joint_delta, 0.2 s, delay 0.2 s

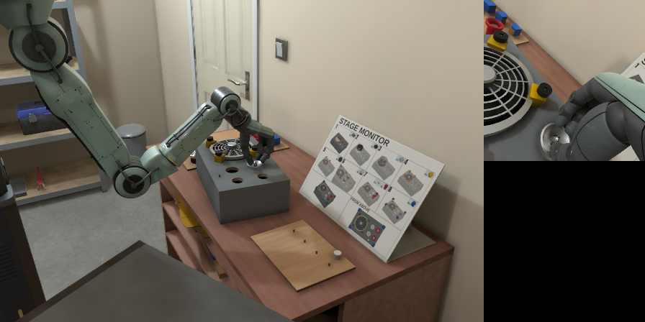R joints 10 16 111 8 -91 -11, 639 -52 149, 1 0 -100, 100 6 1, 22, tips 20 37 148, 31 78 150, 8 78 150, -14 48 80. Torso joints 714. Base. Camera -69 -1046 747, 49 75 -45, 83 -56 -2

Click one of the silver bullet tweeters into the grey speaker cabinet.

R499492477499526496507t499493502i500501500m500500500r500500500 T499 B500500500
